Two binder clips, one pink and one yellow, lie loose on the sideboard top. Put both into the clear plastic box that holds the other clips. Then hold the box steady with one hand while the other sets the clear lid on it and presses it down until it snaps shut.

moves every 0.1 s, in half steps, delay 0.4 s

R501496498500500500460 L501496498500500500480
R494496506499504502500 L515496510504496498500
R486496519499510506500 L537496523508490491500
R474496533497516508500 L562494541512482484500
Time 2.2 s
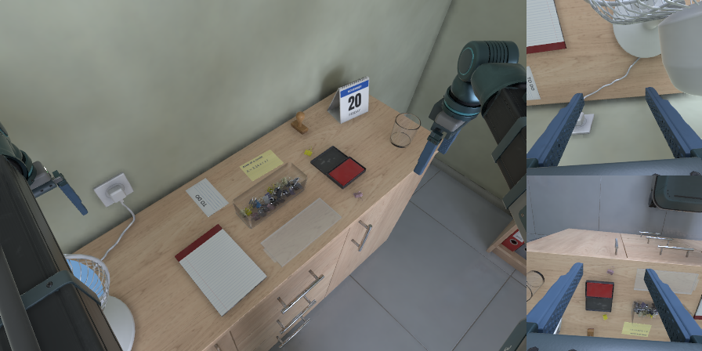C552 R584645368500600500423500437080e582582343 L393645332500600499423500436079e409582313

R468496544495520508500 L580492553516476479500
R462496549492524509500 L586490554514472478500
R463494552491524511500 L580486546512470477500
R461494551492524509500 L575484538510470476500
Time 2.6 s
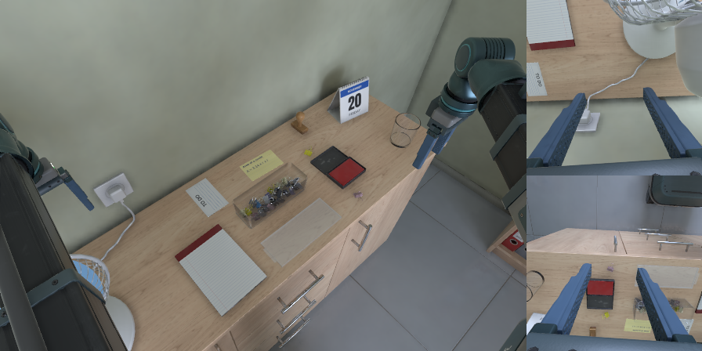C552 R582645371498600499420497440051e582582346 L398645335504600503426505433067e411582313

R462494549492524509500 L572482531509472475500
R461492551490526508500 L573480527509472475500
R463492552490524508500 L572478524506470475500
R461492551490524508500 L572478521504470474500
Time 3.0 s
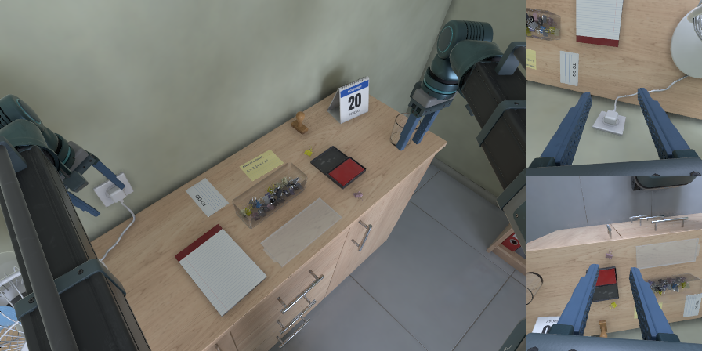C552 R575645382490599494411489455040e580582359 L415644346518597515444522420059e418582316

R462490549490524508500 L571476519504472474500
R464490550489524507500 L571474514504472474500
R464488550489524507500 L574472511503472473500
R461488551489524507500 L573470508501472472500
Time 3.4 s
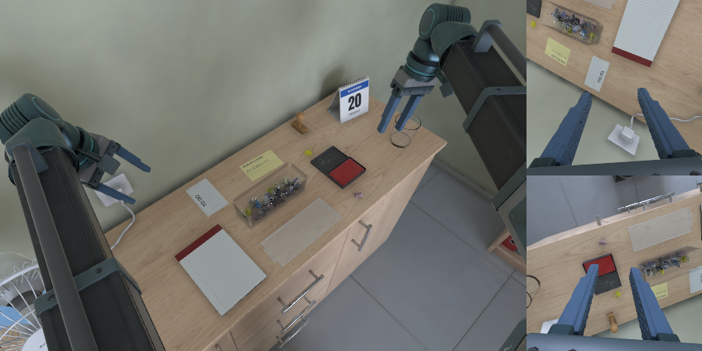C552 R566644393483598489406481473040e577582373 L430640352531592524468534412059e424582316

R462488549489522507500 L572470505499474471500
R461488551489522507500 L571470500499474471500
R461488551487524506500 L570470497499474471500
R462486549487524506500 L569468491498476470500
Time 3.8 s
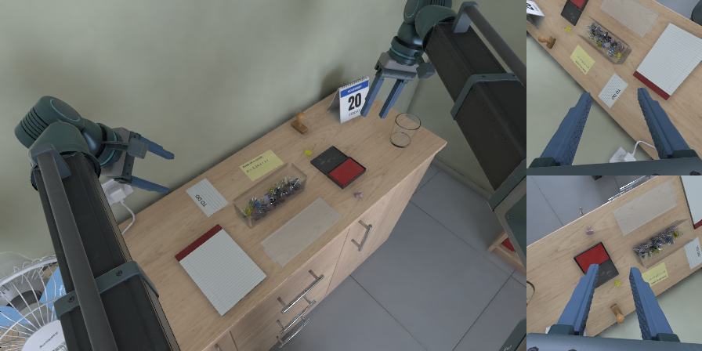C552 R559643405476596485404475492040e574582387 L446636356541585533494539408059e432582314

R462486549487522506500 L566468489495476471500
R462484549485522505500 L564466484495476471500
R462484549485522505500 L564466481495476471500
R462484549485522505500 L564466477493478470500
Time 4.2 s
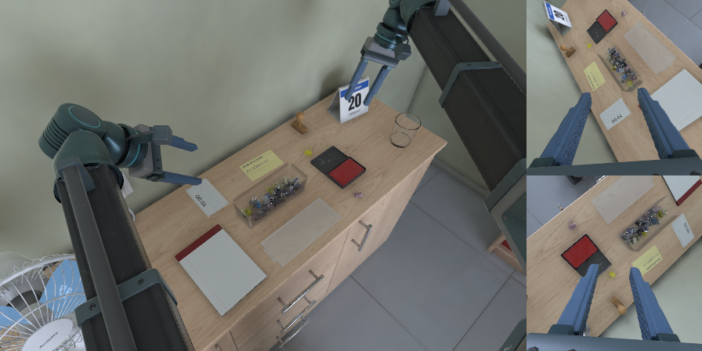C552 R550641416469593480405471511040e570582402 L461630356551576541520537409059e441582309

R462484549485522505500 L562466473491478469500
R461482551485522505500 L558466468491478469500
R461482551482520505500 L557466462490480470500
R465482544483518504500 L549470463491482473500
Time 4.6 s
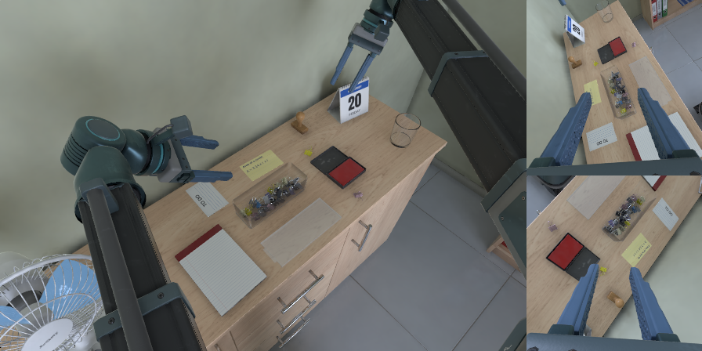C552 R542639427462589476409470530040e567582416 L475624353558566548542526413059e449582302

R472486534489516503500 L540474466492486476500
R481488519494510501500 L525482475495492485500
R492492505497504501500
hold
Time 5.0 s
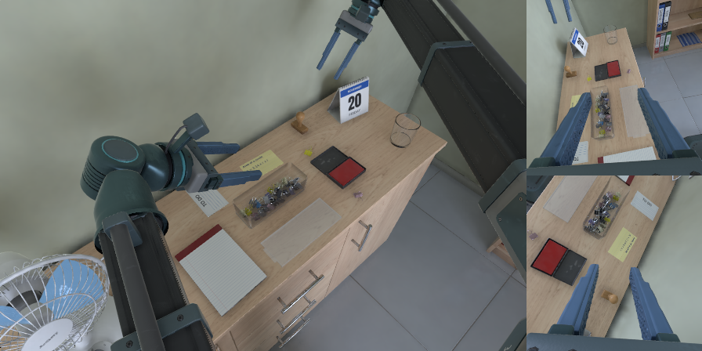C552 R534636439456585471416472546040e564582430 L487618347564556553559508420059e458582293

L499496497500500500500
hold
hold
L498496496500500500500
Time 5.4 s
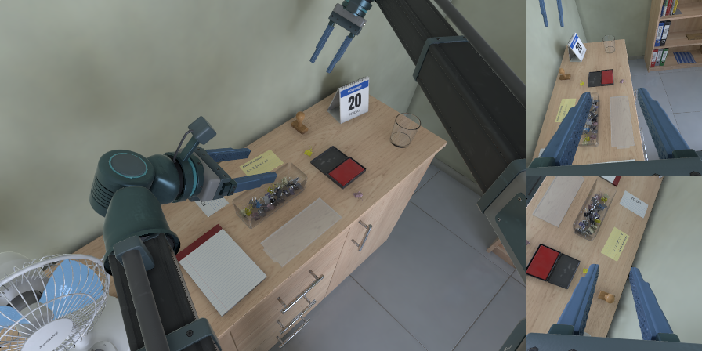C552 R531635443453583470419474553040e561582436 L492615343565553554564500423059e462582287

L499496494
hold
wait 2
L499498497
R499502497e502508501 L500502496e498508499
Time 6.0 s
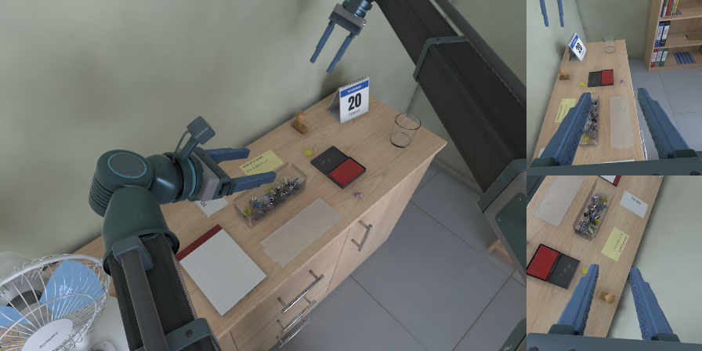C552 R531635443453583470419473553040e562582436 L491615343565552554564500423059e462582286

R499510497e502516501 L500510496e498516499
R499520497e502526501 L499520497e498526499
R499528497e500534500 L499530497e497534501
R499536497e500540500 L499538497e499540502
R499544497e498544499 L499544497e499544502
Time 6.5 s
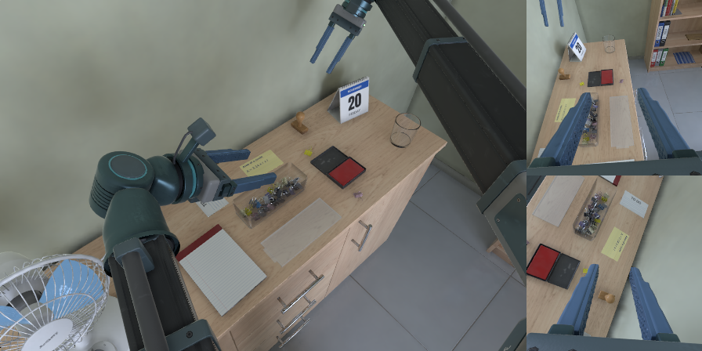C552 R531636443453583470419473553040e562583436 L492616343566552554564500423059e462583286

R499552497e495546497 L499552497e501546503
R499552497e495546497 L500552496501500498500e501546503
R500550496e497546498 L500550496e502546501
R502550497e498546499 L499550497e499546502
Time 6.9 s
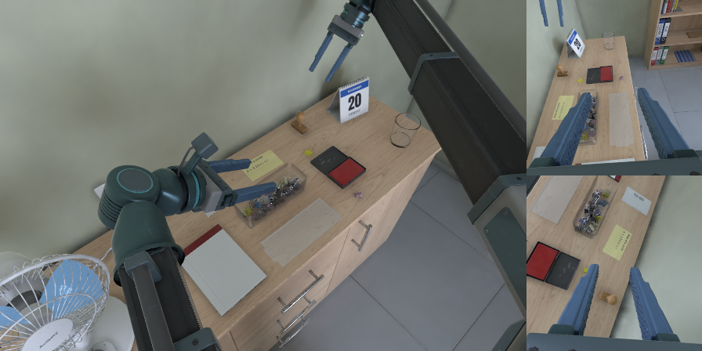C552 R531643443453583470419473553040e562589436 L491624343565553554564500423059e462589286

R501548498e500544500 L499548497e499544502
R499546497e500544500 L499546497e500544500
R499550497e498546499 L499550497e500546500
R499550497e498546499 L499550497e502546501
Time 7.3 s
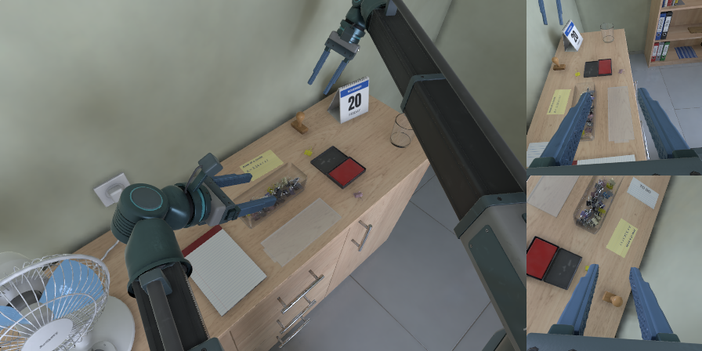C552 R531654443454584471419474553040e561599436 L491634343565554554564500423059e462599286

R499550497e498546499 L499550497e500546500
R499550497e498544499 L499548497e500544500
R499550497e498546499 L500548496e500546500
R499550497e498546499 L500548496e500546500
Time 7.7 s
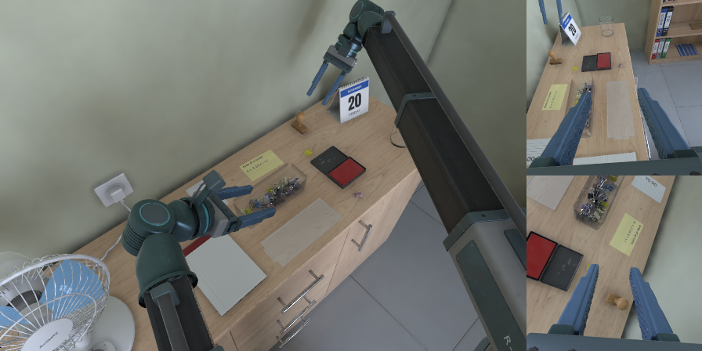C552 R531664443454584471419474553040e561609436 L491644343565554554564500423059e462609287

R499548497e500544500 L499548497e500544500
R501548498e500546500 L499548497e499546502
R501548498e500546500 L499548497e500546500
R500550496e499544497 L499548497e500544500
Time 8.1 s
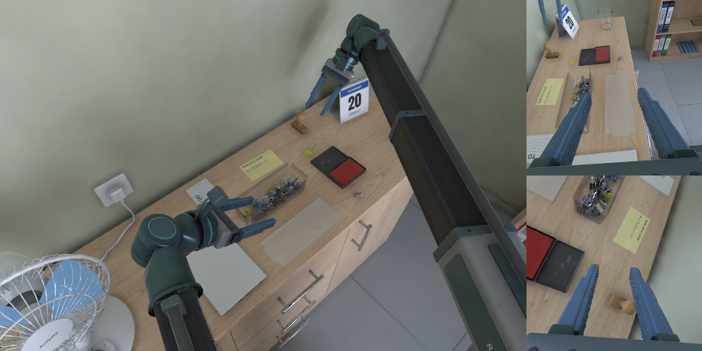C552 R531674443454584471419474552040e561619436 L492654343565554554564500423059e462619287

R500546496e501544498 L499546497e500544500
R499550497e498544499 L499548497e502544501
R501548498e500546500 L499548497e500546500
R499548497e498546499 L499548497e502546501
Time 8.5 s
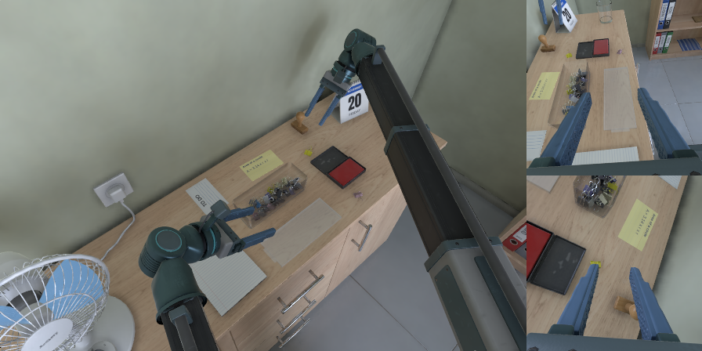C552 R531684443454584471419474553040e561629436 L491664343565554554564500423059e462629287

R499548497e500546500 L499548497e500546500
R499548497e498546499 L499548497e500546500
R501544498e502544501 L499542497e500544500
R501536498e505546503 L499536497e498546499
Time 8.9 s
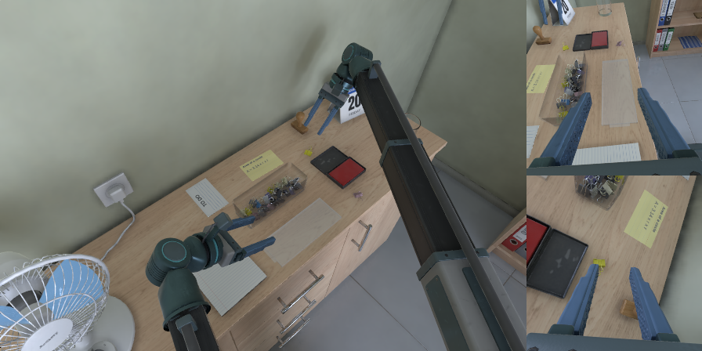C552 R531694443454584471419474553040e561639436 L491674343565553554564500423059e462639287

R499526497e505534503 L501526498e498534499
R499514497e502520501 L501516498e500520500
R499502497
hold
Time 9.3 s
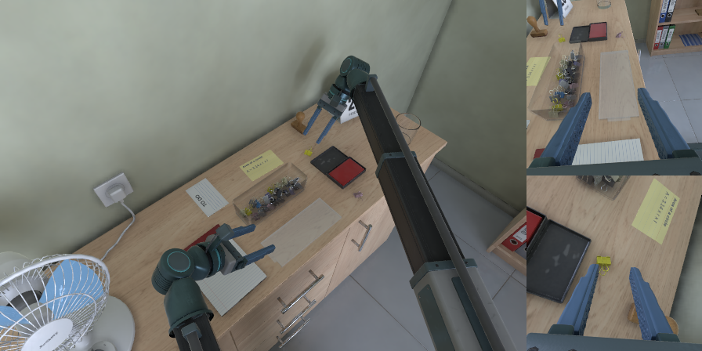C552 R531703443454584471419474553040e561649436 L491684343565553554564500423059e462649287

hold
hold
R495504490500500493500
R490510482500498486500
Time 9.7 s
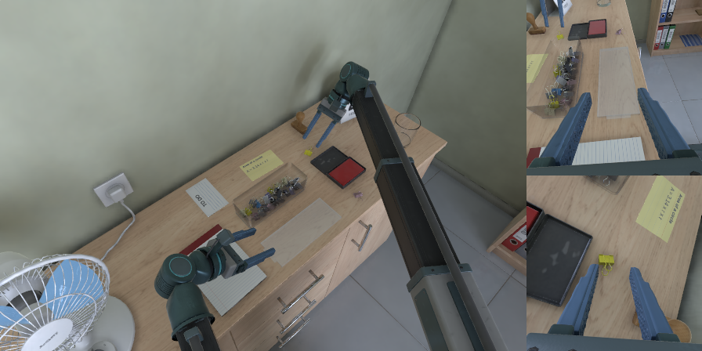C552 R531707443453583470419473553040e562654436 L491687343566552555564500423059e462654286

R487516480500496477500
R491518485503496473500
R495518490505496470500
R497516493506496471500
R498512496507496474500
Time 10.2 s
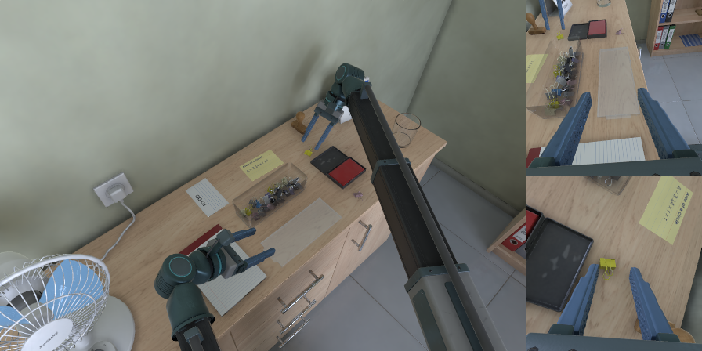C552 R530709441459586470417479552040e558654435 L491687343566552555564500423059e462654286

R499508497507498481500
hold
R501496498502500497500
R501496498
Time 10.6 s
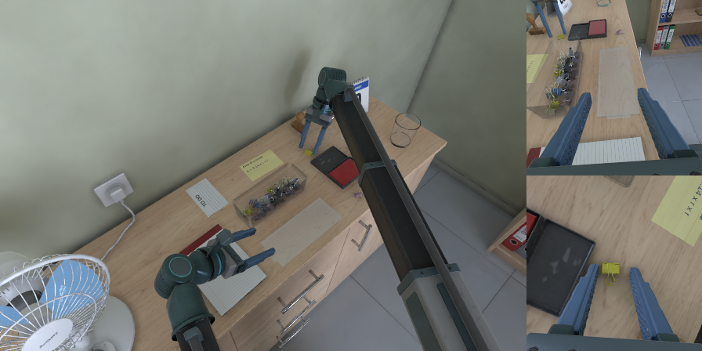C552 R529713439479593471413495549040e547654432 L491687343566552555564500423059e462654286

hold
hold
hold
R499494497500500500475
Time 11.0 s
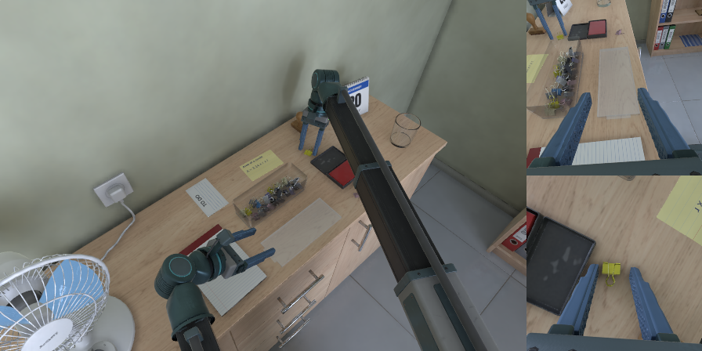C552 R529715439485595474413500549040e542654431 L491687343566552555564500423059e462654286

hold
hold
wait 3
R499492497498502503500
R497486493494504510500
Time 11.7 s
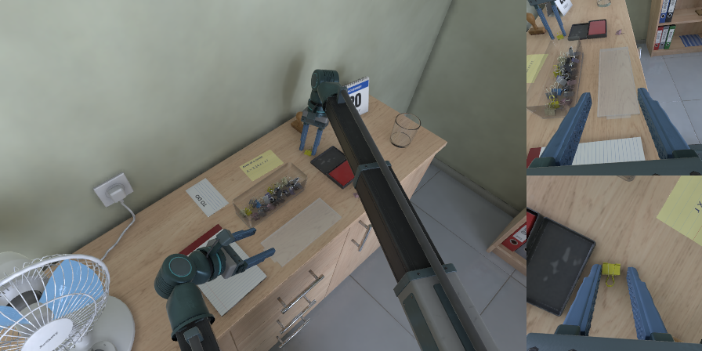C552 R529714439485595473413500549026e542654431 L491687343566552555564500423059e462654286

R495478490487508518490
R494470487482512524500
R492462486482516529500
R490458482483518532500
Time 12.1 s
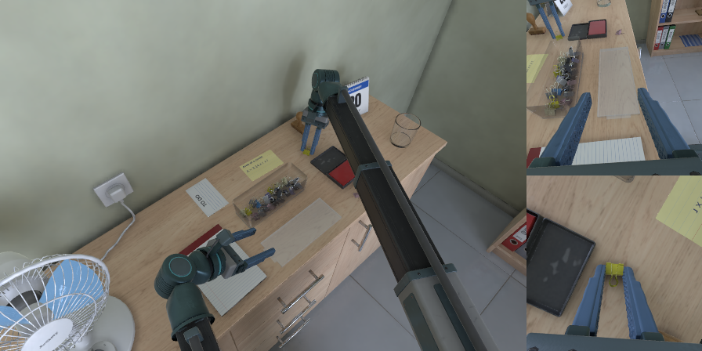C552 R529714439483595472413499550022e542654431 L491687343566552555564500423059e462654286

R489454479483518532500
R488450478482518529500
R487448475483522527500
R485448472481524526500
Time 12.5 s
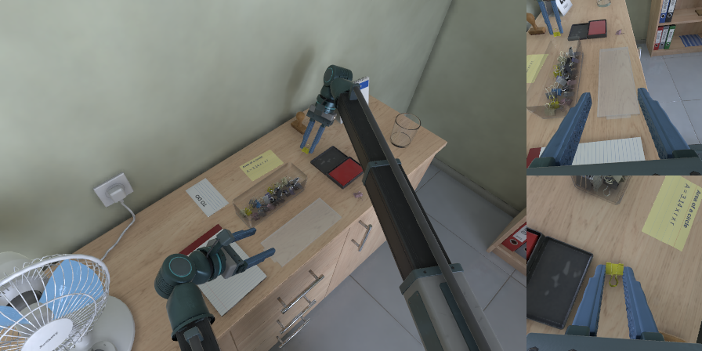C552 R527709436463586464419490558022e551654434 L491687343566552555564500423059e462654286

R481448469480524521500
R479452466476524516500
R475462461474524507500
R473474457475526498500
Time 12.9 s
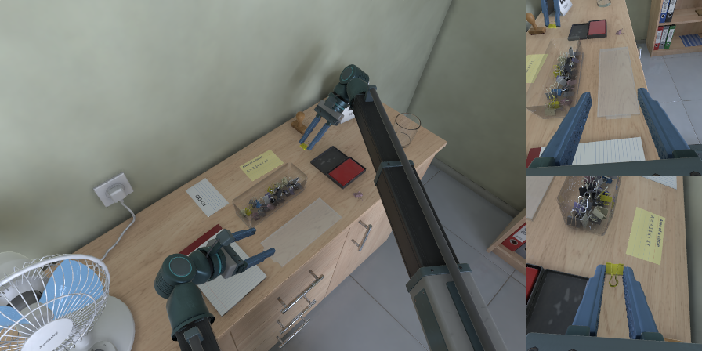C552 R524699432441571461432483571022e561654432 L491687343566552555564500423059e462654286

R472484454479528496500
R473490452486532496500
R474494455492536497500
R474496455498538499500
